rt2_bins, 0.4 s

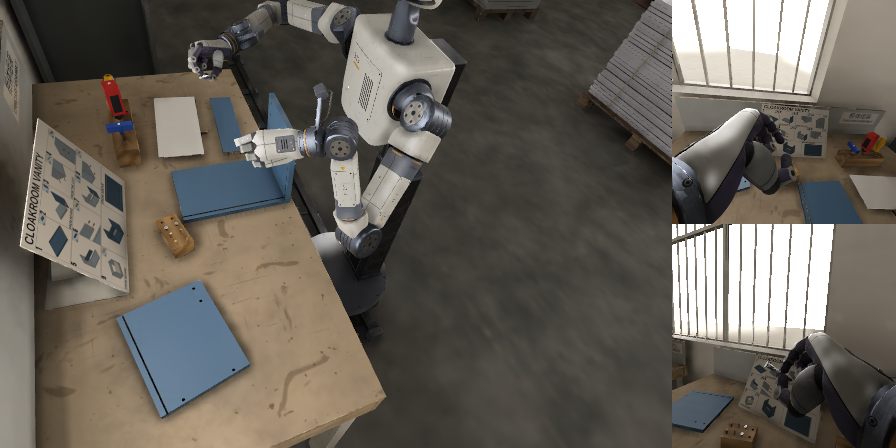R 540 -145 1235, 42 73 -54, 78 3 63, 0, tips 18 36 106, 20 52 107, 7 45 63, -10 43 56, -22 41 51. L 495 159 1258, 32 -70 -64, -95 -20 -24, 8, tips 18 -30 106, 18 -64 108, 6 -43 74, -10 -40 66, -22 -39 60. Base. Camera 702 872 1888, -37 -53 -76, -90 39 16

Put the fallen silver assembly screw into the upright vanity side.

0 129 187 145 125 162 121 255 128 128 128 128 128 128 128 128 128 128 128 128 128 128 128 119 75 164 141 104 101 233 128 128 128 128 128 128 128 128 128 128 128 128 128 128 128 128 128 128
